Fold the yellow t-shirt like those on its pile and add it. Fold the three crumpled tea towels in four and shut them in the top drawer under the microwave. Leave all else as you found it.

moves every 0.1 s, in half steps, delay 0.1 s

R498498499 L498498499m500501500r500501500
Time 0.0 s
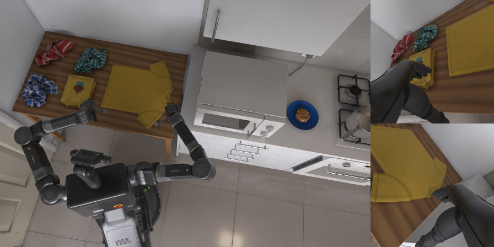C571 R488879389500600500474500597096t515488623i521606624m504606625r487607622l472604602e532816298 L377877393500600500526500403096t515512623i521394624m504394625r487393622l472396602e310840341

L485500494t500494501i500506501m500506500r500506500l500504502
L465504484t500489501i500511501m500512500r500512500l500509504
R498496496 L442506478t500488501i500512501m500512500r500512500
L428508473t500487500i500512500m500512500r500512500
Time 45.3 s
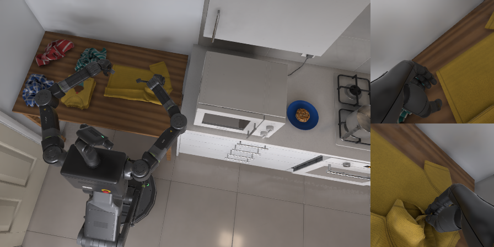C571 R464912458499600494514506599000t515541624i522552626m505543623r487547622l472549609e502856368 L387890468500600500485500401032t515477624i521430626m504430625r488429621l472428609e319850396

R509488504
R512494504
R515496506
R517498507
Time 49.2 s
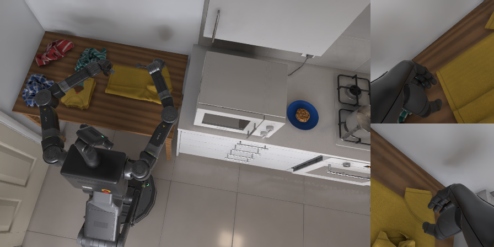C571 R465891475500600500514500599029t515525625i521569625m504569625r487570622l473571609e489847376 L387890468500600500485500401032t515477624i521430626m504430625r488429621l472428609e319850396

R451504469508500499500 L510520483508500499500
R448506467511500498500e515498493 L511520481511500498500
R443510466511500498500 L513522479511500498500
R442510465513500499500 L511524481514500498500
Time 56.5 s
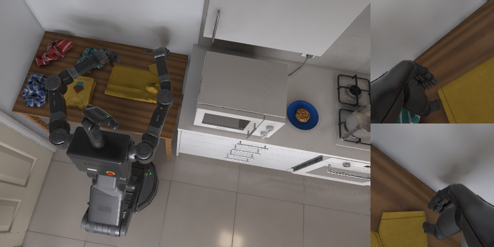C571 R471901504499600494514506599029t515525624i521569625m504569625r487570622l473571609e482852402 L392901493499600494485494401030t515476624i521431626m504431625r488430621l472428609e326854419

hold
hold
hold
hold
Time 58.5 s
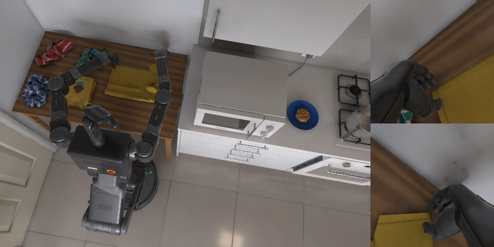C571 R471911506499600494514506599029t515525624i521569625m504569625r487570622l473571609e479857406 L392911495499600494485494401030t515476624i521431626m504431625r488430621l472428609e327859422

R498514496 L500514497
R499510494 L500512497
R499506494 L498508499
R501504496 L501504498
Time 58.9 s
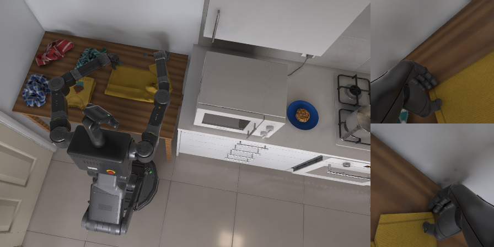C571 R471914506499600495514506599029t515525624i521569625m504569625r487570622l473571609e478859406 L392914495499600494485494401030t515476624i521431626m504431625r488430621l472428609e327861422

hold
hold
hold
R500500493t500505500i500496500m500495500r500494500l500495500 L501500496t500496500i500506500m500505500r500504500l500505500
R500500490 L499500494
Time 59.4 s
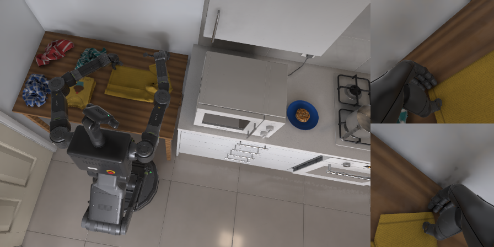C571 R471914506499600495514505599028t515525624i521569625m504569625r487570622l473571609e477859406 L392914495499600495485495401030t515476624i521431626m504431625r488430621l472428609e327862422

R498500489t500505500m500495500r500494500 L499500492t500496500i500506500m500505500r500504500l500505500
R498500489t500505500i500496500m500495500r500494500l500496500 L499500492t500496500i500507500m500505500r500504500l501505500
R500500490i500496500m500495500r500494500l500496500 L499500492t500496500i500506500m500505500r500504500l501505500
R500500490t500505500i500496500m500495500r500494500l500496500 L499500492t500496500i500507499m500505500r500504500l500505500
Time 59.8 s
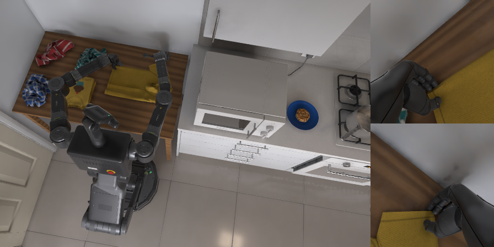C571 R471914505499600495514505599018t515530625i521565625m504563625r487562622l473566609e480859405 L392914494499600495485495401019t515471624i521438626m504437625r488435621l472435609e327862422

R500500490t500505500i500496500m500495500r500494500l500496500 L499500492t500496500i500507499m500505500r500504500l500505500
R500500490t500505500i500496500m500495500r500494500l500496500 L499498492t500496500i500506500m500505500r500504500l500505500
R500500490t500506500i500495500m500495500r500494500l500496500 L499498492t500496500i500505500m500505500r500504500l500505500
R500500490t500506500i500495500m500495500r500494500l500496500 L499498492t500496500i500506500m500505500r500505500l500505500
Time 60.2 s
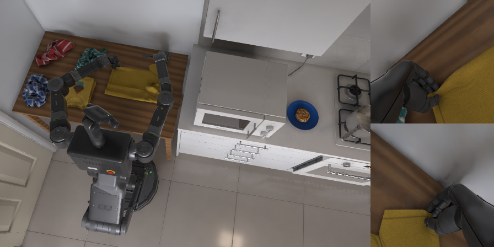C571 R471914504499600495514505599008t515535625i521560625m504557625r487554622l472560609e483859404 L392915493499600495485495401007t515466624i521446626m504443625r488440621l472441609e326862421

R500500490t500506500i500495500m500495500r500494499l500496500 Lt500495500i500506499m500505500r500505500l500505500
R501500491t500507500i500495500m500494500l500496500 L499498494t500495500m500506500r500505500l500505500
Rt501507500i500494500m500494500l500495500 Lt500494500m500506500r500505500l500505500
Ri500494499l500495500 Lt500496499i499503499m500502499r500506500
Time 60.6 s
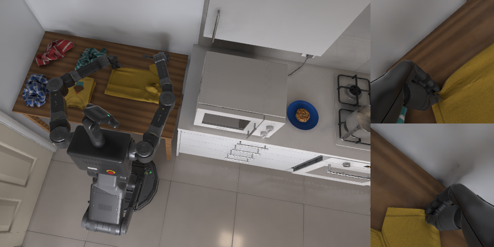C571 R470914502499600495514505599000t514541625i521555626m504551626r487547621l472555609e485859404 L392914492499600495485495401001t515464625i522449626m504449626r488446621l472448609e325862421

Ri500493498l500495500 L500500497t501481493i498511495m501506496r500505500
Rt502519494i499491497m501495497 Lt503467485i497519491m501510494
Rt504533486i498484493m501492495 Lt505459478i497524488m501513493
Rt506542477i497479489m501489493
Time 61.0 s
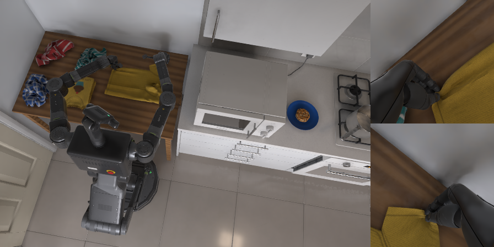C571 R470914502499600495514505599000t514544626i522551626m504547626r487547621l472549609e485859404 L392914491499600495485494401000t515463625i522449626m504450626r487452622l472451609e325862421

hold
hold
Rt506533480
Ri496479490
R499496494 L500496497
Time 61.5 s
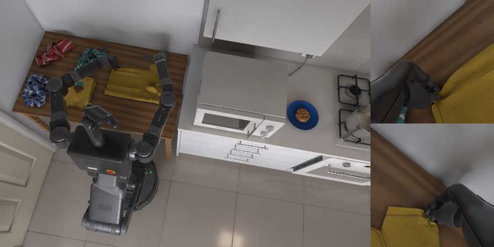C571 R471914502499600495514505599000t515552623i523551626m505547625r487547621l472549609e485859404 L392914491499600495485494401000t515462625i521449626m505450626r487453622l472451609e325862421

R499490494503500500500 L500492497503500500500
R499482492 L501488496
R499474492506500499500 L501484496506500499500e496490499
R500472490 L499482494506500499500
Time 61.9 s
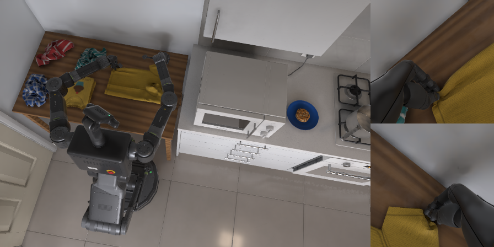C571 R470912502499600496514504599000t515552623i523552626m505547625r487547621l472549609e487859403 L392913491499600496485496401000t515462625i521449626m505450626r487453622l472451609e324862421

R498474489504500498500 L499482494506500499500
R498476489503500500500 L499484494
R499478492504500501500e512486497 L500486497503500500500
R502484494 L500490497
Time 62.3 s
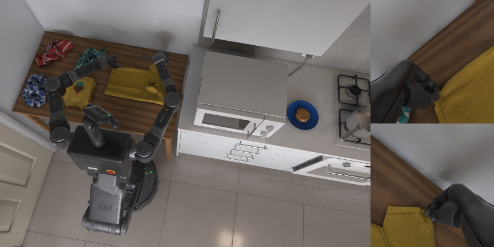C571 R470908500500600499514501599000t515552623i523552626m505547625r487547621l472549609e492857401 L391910490500600499485499401000t515462625i521449626m505450626r487453622l472451609e322860421

Rt500491501i498498499m499503500r500504500l500504500
hold
L500498497
Rt501504498i499493498m500501500
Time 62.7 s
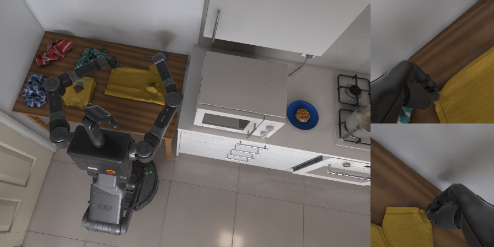C571 R470906500500600500514500599000t514547623i522553626m504548624r487550621l472552609e493855400 L391910490500600500485500401000t515462625i521449626m505450626r487453622l472451609e322859420

Rt501505497
Rt500498500i500497499m499503501
Rt500496500i500498499
Rt500497500
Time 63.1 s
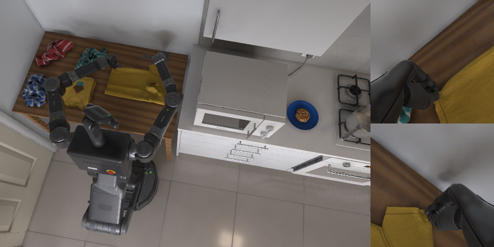C571 R470906500500600500514500599000t514547622i522551626m504547624r487551621l472553609e493855400 L391910490500600500485500401000t515462625i521449626m505450626r487453622l472451609e322859420

Rt500498500m499504502
Rt500499500
hold
R498498499t500499500i501505502m499503501r500502501l500502500
R497500500t501490501i502512503m499509501r500509501l499508501
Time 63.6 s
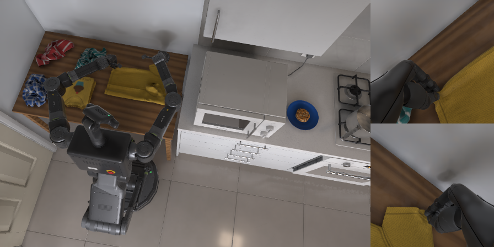C571 R470906500500600500514500599000t512543622i522549625m502551626r487551621l472553609e493855400 L391910490500600500485500401000t515462625i521449626m505450626r487453622l472451609e322859420

R499500502t501480501i502521503m500517501r500514500l500517501
R498500503t501478500i501522500m500516500r501516500l501519500
R498502503498500499500t500485500i500516499m501513499r501510499
R496502505t501493500i499509498m501507499r500509500
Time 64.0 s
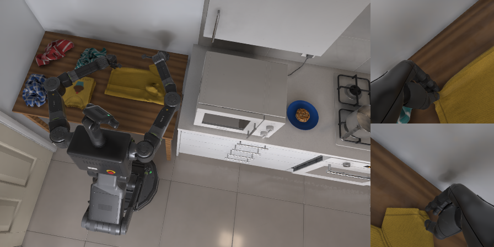C571 R470907501500600500514500599024t513527623i524566629m502566627r487564622l472568610e492855401 L391910490500600500485500401000t515462625i521449626m505450626r487453622l472451609e322859420

R498502506t501498501i499503499
R496502505t501500501i499500499m501501500
R498504503i499499499r500501500
R499502504499500502500
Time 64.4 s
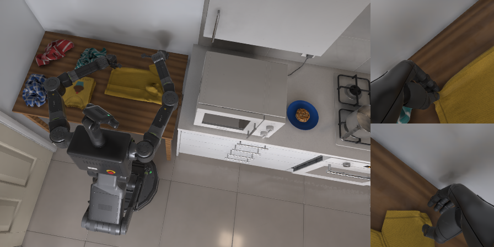C571 R469908502500600499514501599038t514520624i522573626m503572626r487573622l473574609e489856402 L391910490500600500485500401000t515462625i521449626m505450626r487453622l472451609e322859420

R498502503t500501500
R498500503t501501500i499499499
R499500502
hold
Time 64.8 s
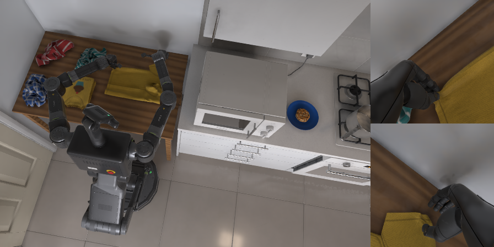C571 R469909504499600498514502599036t514521624i522572626m504572626r487573622l473574609e486856403 L391910490500600500485500401000t515462625i521449626m505450626r487453622l472451609e322859420

hold
hold
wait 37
R503500492
R504502488
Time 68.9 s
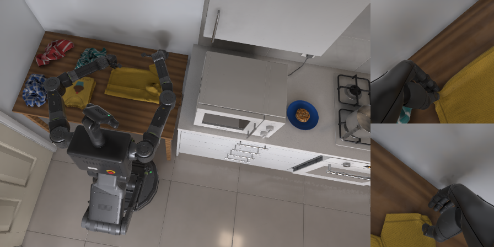C571 R469909504500600498514502599036t515521624i521572625m504572626r487573622l473574609e485856404 L391910490500600500485500401000t515462625i521449626m505450626r487453622l472451609e322859420

R505506486501500498500
R505508486503500500500
R505510489
R504510491
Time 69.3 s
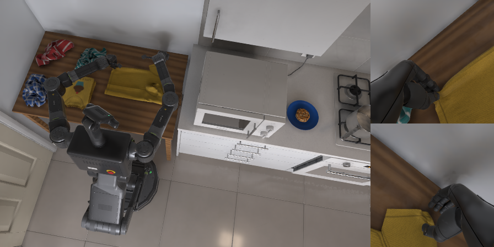C571 R470911502500600499514501599036t515521624i521572625m504572626r487573622l473574609e489857402 L391910490500600500485500401000t515462625i521449626m505450626r487453622l472451609e322859420

R501512496
R500512497
R500510497
R500508497
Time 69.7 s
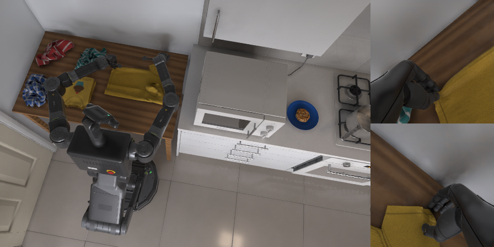C571 R471914502500600499514501599036t515521624i521572625m504572626r487573622l473574609e490859402 L391910490500600500485500401000t515462625i521449626m505450626r487453622l472451609e322859420

hold
Rt500501500
hold
R500502497
hold
Rm501500499
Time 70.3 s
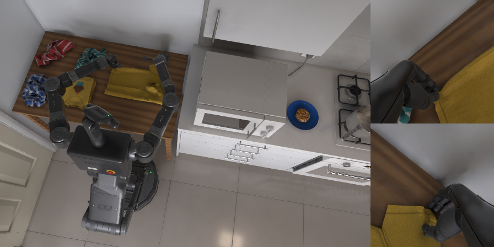C571 R470914502500600499514501599036t515521624i521572625m504572626r487573622l473574609e490859402 L391910490500600500485500401000t515462625i521449626m505450626r487453622l472451609e322859420

Rt500503500i500498500m501495499r500496500l500496500
R499502494t500504501i500497501r500495500l500495500
R500502493t501504500m500496500r500495500l500495500
R500502493t501505500i500496500m500496500r500495500l500495500
R500504493t501506500i500494500m500496501r500495500l500495500
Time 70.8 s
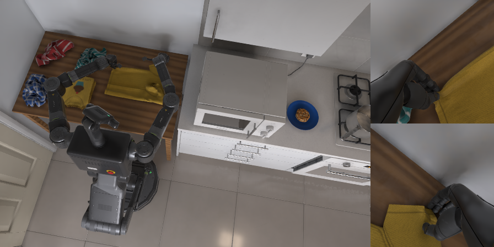C571 R470914501500600499514501599029t514524624i521569626m504567625r487567622l472569609e490859401 L391910490500600500485500401000t515462625i521449626m505450626r487453622l472451609e322859420

R500504493i500494500m500496501r500495500l500495500
R500504493t501505500i500494500m500495500r500495500l500495500
R500504493t501506500i500494500m500494500r500495500l500495500
R500504493t501506500i500494500m500494500r500495500l500495500
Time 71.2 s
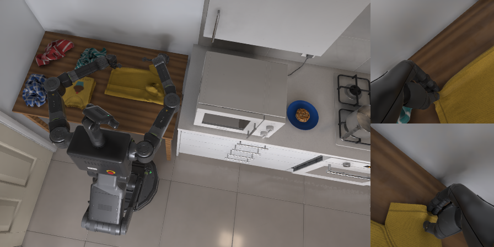C571 R470914500500600499514501599019t514528625i521562626m504562626r487561622l472563609e492859401 L391910490500600500485500401000t515462625i521449626m505450626r487453622l472451609e322859421

R501504491t501506500i500494500m500495500r500495500l500494500
R500504493t501507500i500493500m500494500r500495500l500494500
R500504493t500507499i500493499m500494499r500495500l500494500
R500504493t500507499i500493499m500494499r500495500l501494500
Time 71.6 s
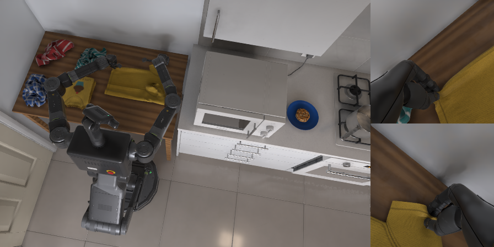C571 R470914499500600499514501599006t515533625i521554626m504555626r487555622l472556609e493859400 L391910490500600500485500401000t515462625i521449626m505450626r487453622l472451609e322859421

R500504493t500507499i500494498m500494499r500495500l501494500
R500504493t501502500r500494500
Rt501504499i500497499m500498499
R502504494t502519493i499490496m500495497
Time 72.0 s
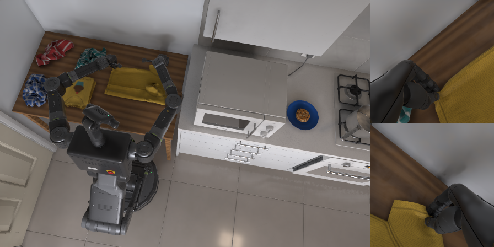C571 R470914498500600500514500599001t514535625i521551625m504552626r487548622l473549610e494859400 L391910490500600500485500401000t515462625i521449626m505450626r487453622l472451609e322859421

Rt504532486i498482493m500491495
Rt506539479i497478489m501488493
hold
Ri498477489
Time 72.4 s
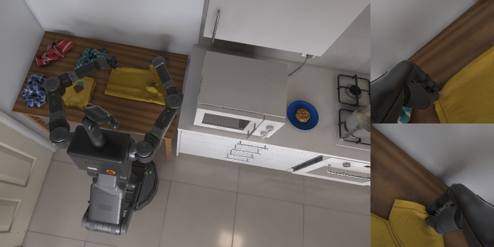C571 R470914498500600500514500599000t514537625i521551626m504551625r487547622l473549609e494859400 L391910490500600500485500401000t515462625i521449626m505450626r487453622l472451609e322859420

Ri497477489
Rt505538480
R501500496
R501494496
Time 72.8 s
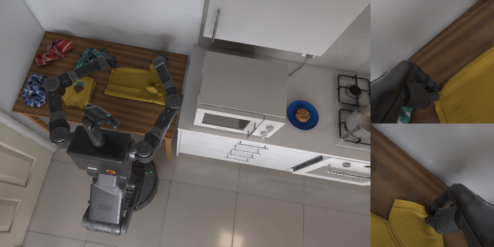C571 R470914498500600500514500599000t515537625i522550626m506551626r487547622l473549609e494859400 L391910490500600500485500401000t515462625i521449626m505450626r487453622l472451609e322859420

R502486494
R500478493
R500474493
R498474493
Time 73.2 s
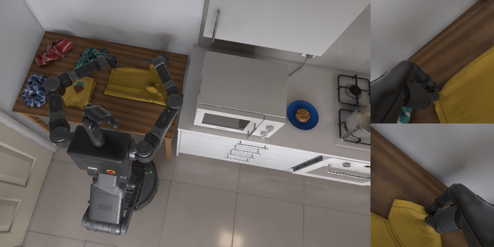C571 R470912497500600499514501599000t515537625i522550626m506551625r487547622l473549609e495858399 L391910490500600500485500401000t515462625i521449626m505450626r487453622l472451609e322859421

R499476494
R499480494
R501486496
hold
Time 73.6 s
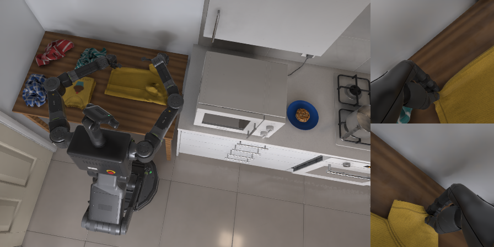C571 R470908497500600500514501599000t515537625i522550626m506551625r487547622l473549609e497856399 L391910490500600500485500401000t515462625i521449626m505450626r487453622l472451609e322859420

R500496497
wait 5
R500498500
hold
hold
